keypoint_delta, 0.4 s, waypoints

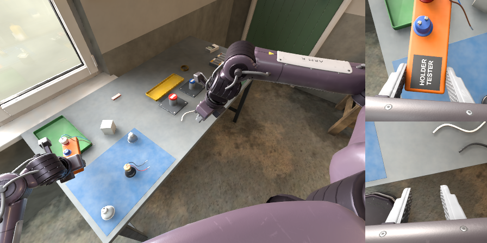R 80 479 416, -17 94 30, 71 -10 70, 42. L -413 595 259, -28 87 41, 87 4 49, 55. Base. Camera 726, 0 78 63, 100 0 0

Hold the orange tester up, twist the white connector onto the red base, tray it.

R499500501501501500501501500 L391519617479501492509506484 B500500500
